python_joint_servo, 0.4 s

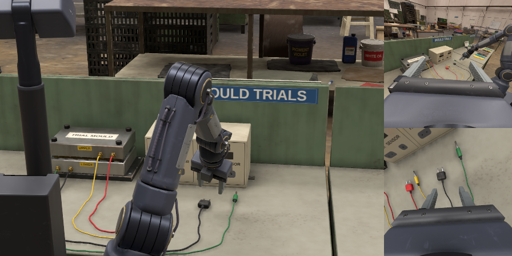R joints -8 17 -30 111 8 21 172, 493 -343 109, 49 3 -87, -33 -92 -21, 54. L joints -27 -29 -53 104 46 80 89, 323 316 422, 55 -83 -7, -83 -56 4, 110. Torso joints 476. Base. Camera -1228 -387 921, 94 5 -34, 5 -100 -1
right.servo_j([-0.132, 0.303, -0.528, 1.935, 0.142, 0.362, 2.995])
right.gripper.move(0.054)
left.servo_j([-0.471, -0.498, -0.931, 1.807, 0.800, 1.404, 1.550])
left.gripper.move(0.110)
torso.move(0.476)
base.move(0.000, 0.000, 0.000)

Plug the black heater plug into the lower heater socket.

right.servo_j([-0.391, 0.534, -0.730, 1.879, 0.194, 0.151, 2.964])
